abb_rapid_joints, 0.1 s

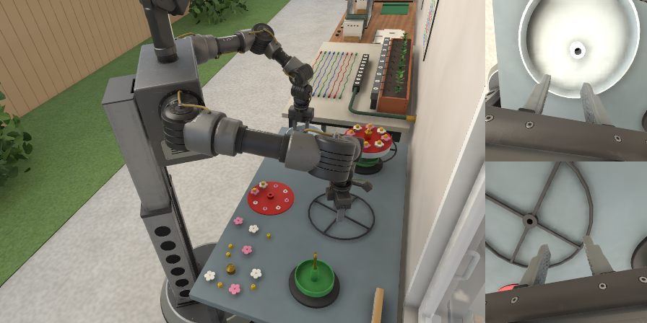R joints 83 31 -115 89 -61 -5 -23, 524 -263 888, 0 0 -100, -15 -99 0, 50. L joints 86 27 -124 79 -54 4 22, 560 278 881, -2 -2 -100, 84 -54 0, 46. Torso joints 855. Base. Camera 138 -1029 1805, 8 78 -62, 98 -17 -10
T_ROB_R: MoveAbsJ [83.3,30.7,-115.3,89.2,-61.3,-5.1,-23.0], vmax, fine, tool0;
T_ROB_R: g_MoveTo 49.6;
T_ROB_L: MoveAbsJ [86.3,26.8,-124.1,78.9,-54.1,4.4,21.7], vmax, fine, tool0;
T_ROB_L: g_MoveTo 45.6;
Set_torso [855.4];
Set_base [0.0,0.0,0.0];

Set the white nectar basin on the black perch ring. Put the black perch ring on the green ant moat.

T_ROB_R: MoveAbsJ [80.3,22.2,-115.0,77.2,-59.9,-2.9,-25.1], vmax, fine, tool0;
T_ROB_L: MoveAbsJ [85.1,26.0,-125.3,71.3,-52.5,7.3,16.3], vmax, fine, tool0;
Set_base [-0.1,0.0,0.0];
